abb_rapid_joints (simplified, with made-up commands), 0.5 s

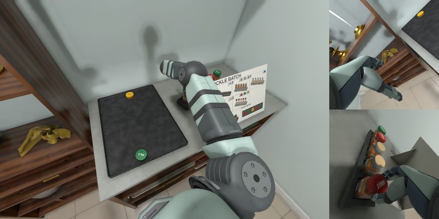R joints 110 27 8 49 72 -32 37, 493 -555 117, -1 0 -100, -44 -90 0, 50, tips 13 7 104, 21 70 105, 5 68 105, -8 36 47. L joints 170 54 55 138 73 -17 -11, 379 228 321, 0 0 -100, -100 0 0, 81, tips 13 10 103, 18 -89 104, 3 -89 105, -11 -90 102. Torso joints 711. Base. Head -39 49. Camera 115 -49 642, 51 -41 -75, -63 -78 0
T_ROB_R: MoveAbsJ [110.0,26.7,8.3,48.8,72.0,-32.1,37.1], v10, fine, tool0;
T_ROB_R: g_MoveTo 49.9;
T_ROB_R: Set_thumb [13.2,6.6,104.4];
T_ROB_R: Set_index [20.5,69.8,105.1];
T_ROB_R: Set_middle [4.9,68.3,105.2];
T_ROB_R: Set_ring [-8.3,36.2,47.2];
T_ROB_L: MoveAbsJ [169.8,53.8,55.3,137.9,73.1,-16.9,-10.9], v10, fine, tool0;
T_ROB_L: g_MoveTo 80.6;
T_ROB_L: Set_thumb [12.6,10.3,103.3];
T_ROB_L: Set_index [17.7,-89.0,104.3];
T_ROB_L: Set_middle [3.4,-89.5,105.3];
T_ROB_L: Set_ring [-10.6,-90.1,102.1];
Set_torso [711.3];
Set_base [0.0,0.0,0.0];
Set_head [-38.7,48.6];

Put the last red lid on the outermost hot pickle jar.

T_ROB_R: MoveAbsJ [115.8,28.5,6.8,58.9,66.4,-26.7,38.0], v100, fine, tool0;
T_ROB_R: g_MoveTo 56.3;
T_ROB_R: Set_thumb [12.3,2.4,104.4];
T_ROB_R: Set_index [20.6,73.5,105.2];
T_ROB_R: Set_middle [4.9,72.5,105.2];
T_ROB_R: Set_ring [-8.3,34.7,47.2];
T_ROB_L: MoveAbsJ [170.0,53.7,55.4,137.7,73.2,-17.3,-11.0], v10, fine, tool0;
Set_torso [709.8];
Set_base [0.1,0.2,0.0];
Set_head [-38.6,48.6];
